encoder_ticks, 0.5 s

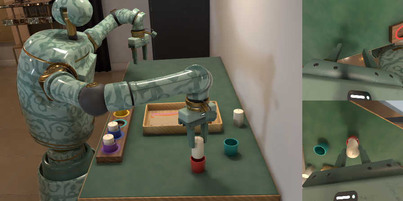R joints 121 57 -102 72 -120 114 -145, 596 -439 911, -1 0 -100, -85 -53 1, 37. L joints 135 66 -97 134 152 -117 71, 388 257 958, -1 -1 -100, -60 -80 1, 64. Torso joints 180. Base. Camera 507 -1266 1467, -5 90 -44, 100 2 -8
3423,2691,893,2870,679,3350,403,37,3582,2796,944,3568,3774,712,2858,64,180,0,0,2048

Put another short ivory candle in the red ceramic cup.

3407,2695,898,2877,682,3333,416,31,3582,2796,944,3568,3774,712,2858,64,180,0,0,2048
